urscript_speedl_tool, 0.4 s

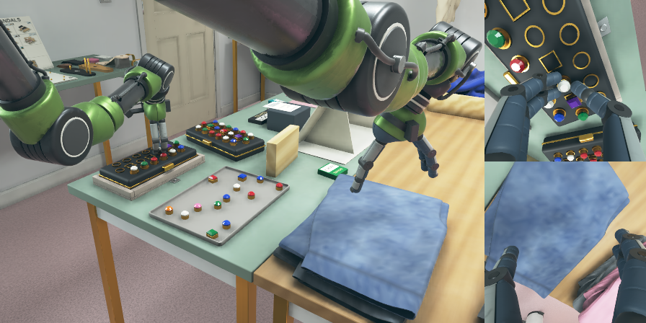R 281 343 670, 12 98 15, 97 -15 20, 126, tips 0 -75 146, 12 74 147, -12 74 147. L -237 438 1041, 0 100 0, -34 0 94, 12, tips 0 16 145, 12 -13 146, -12 -12 146. Camera 503, 0 42 91, 100 1 0

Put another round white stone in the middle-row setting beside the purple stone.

speedl(in_tool([0.000, 0.000, 0.000, 0.00, 0.00, 0.00]), a=5) # right
rq_move(0) # right
set_thumb([0.000, 0.000, 0.000]) # right
set_index([0.000, 0.000, 0.000]) # right
set_middle([0.000, 0.000, 0.000]) # right
speedl(in_tool([0.000, 0.000, 0.000, 0.00, 0.00, 0.00]), a=5) # left
rq_move(208) # left
set_thumb([0.000, 0.003, 0.001]) # left
set_index([0.000, -0.007, 0.001]) # left
set_middle([0.000, -0.012, 0.001]) # left
